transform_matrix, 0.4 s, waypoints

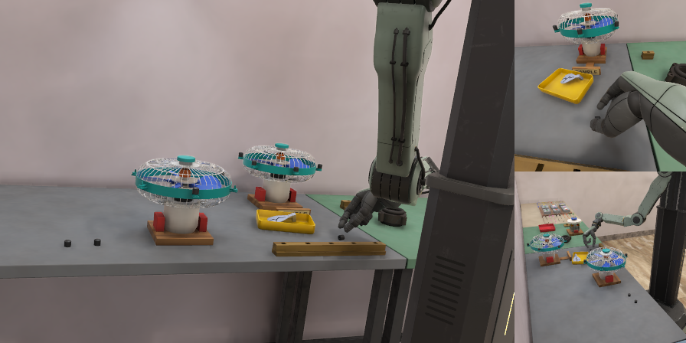R 374 -447 46, 31 52 -79, 76 -64 -12, 13, tips 20 33 149, 20 79 150, 8 52 90, -13 48 80. Base. Camera -369 885 466, 62 -76 -20, -75 -65 12
matrix: 0.568 0.762 0.310 0.374 0.569 -0.636 0.522 -0.447 0.595 -0.120 -0.795 0.046; gripper: 0.013; thumb: 0.020 0.033 0.149; index: 0.020 0.079 0.150; middle: 0.008 0.052 0.090; ring: -0.013 0.048 0.080
base: 0.000 0.000 0.000

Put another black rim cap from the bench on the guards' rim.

matrix: 0.326 0.911 0.254 0.375 0.640 -0.410 0.649 -0.449 0.696 -0.049 -0.717 0.042
base: 0.000 0.000 -0.001
